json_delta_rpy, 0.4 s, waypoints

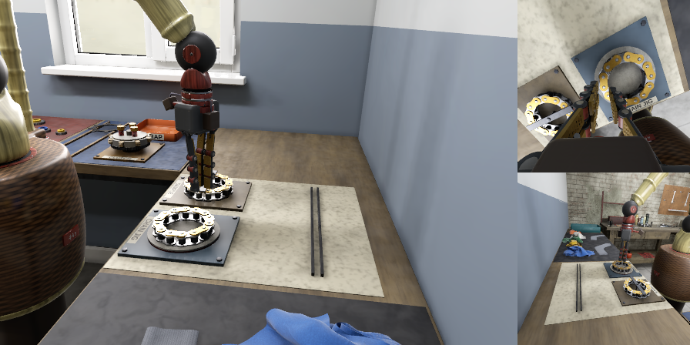R 508 44 917, 0 0 -100, -39 -92 0, 19. Base. Camera 749 -735 1261, -13 92 -37, 99 15 4

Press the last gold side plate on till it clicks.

{"arm": {"position": {"x": 0.5, "y": -0.1, "z": 50.7}, "rotation": {"roll": -0.1, "pitch": 0.1, "yaw": 0.0}, "grip": 0.45}, "base": {"forward": -0.1, "left": 0.1, "turn_left": 0.0}}
